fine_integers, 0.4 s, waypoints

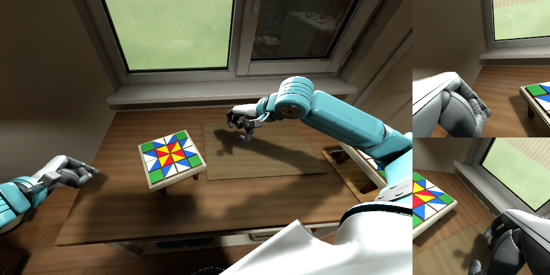R 434 -297 951, 2 17 -98, 100 -3 2, 29, tips 16 17 107, 16 77 107, 7 44 74. L 503 127 938, 13 -54 -83, -98 -18 -4, 0, tips 21 -44 80, 18 -47 124, 6 -43 74. Base. Head -28 47. Camera 148 -37 1338, 60 -32 -73, -47 -88 0
43399,-29734,95072,-21750,-21053,-2081,2896,1581,1661,10671,1603,7721,10724,663,4394,7379,50296,12735,93780,20750,-17587,6671,0,2087,-4413,8037,1777,-4699,12431,622,-4331,7425,0,0,0,-4870,8221

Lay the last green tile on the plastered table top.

done
